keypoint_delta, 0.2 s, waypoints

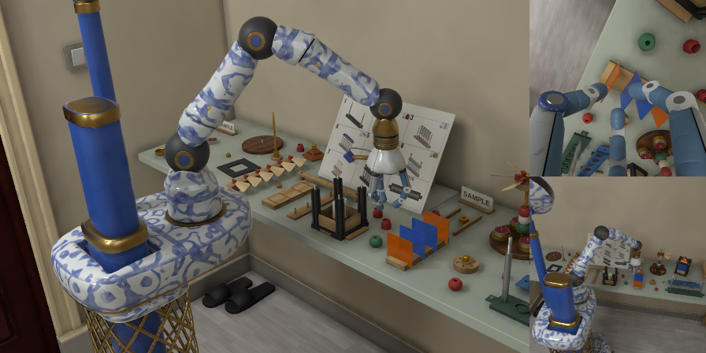R 240 723 1366, 1 100 1, 77 -1 64, 28, tips 0 -22 147, 19 11 146, -19 11 147. Base. Camera 891, -3 42 91, 100 8 0

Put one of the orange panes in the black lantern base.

R500500501496500497503500502t500500500i500500500m500500500 B500474500
